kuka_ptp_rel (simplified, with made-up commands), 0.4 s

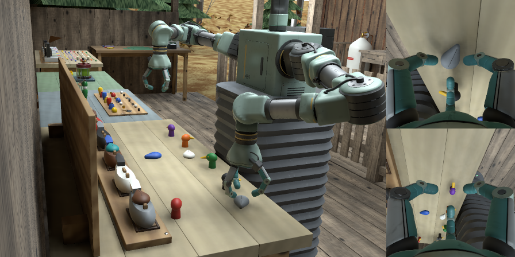R joints 114 78 -106 129 -119 113 32, 340 -373 185, 0 1 -100, -95 32 1, 54, tips 0 -34 135, 30 17 136, -30 18 137. L joints 69 77 -89 132 -136 94 52, 319 353 30, 0 0 -100, 92 39 0, 53, tips 0 35 136, 30 -17 136, -30 -17 136. Torso joints 407. Base. Camera 830 1241 507, -36 -89 -28, -93 36 4

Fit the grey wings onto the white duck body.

R: GRIP(54.1)
L: PTP_REL {A1 -3.26, A2 -0.96, A3 -0.74, A4 -1.92, A5 -1.19, A6 -3.72, A7 1.84}
L: GRIP(53.4)
